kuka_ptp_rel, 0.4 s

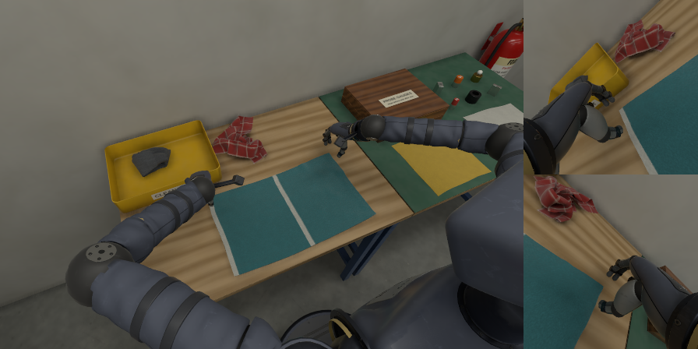R joints 69 49 -88 92 44 -50 55, 627 -240 73, 4 0 -100, 100 8 4, 51, tips 15 14 124, 24 80 125, 6 80 125, -10 40 66, -21 39 60. L joints 92 43 -122 92 46 -37 73, 625 227 72, 4 0 -100, -99 10 -4, 51, tips 15 -14 124, 24 -80 126, 6 -80 126, -10 -40 66, -21 -39 59. Torso joints 741. Base. Camera 88 267 875, 54 -23 -81, -41 -91 -1

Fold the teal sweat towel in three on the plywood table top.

R: PTP_REL {A1 2.82, A2 8.72, A3 -2.15, A4 7.12, A5 12.59, A6 7.44, A7 -20.28}
R: GRIP(53.6)
L: PTP_REL {A1 4.26, A2 8.63, A3 -2.00, A4 7.19, A5 9.04, A6 7.97, A7 -22.12}
L: GRIP(54.1)
SET_torso({t1 -2.9})
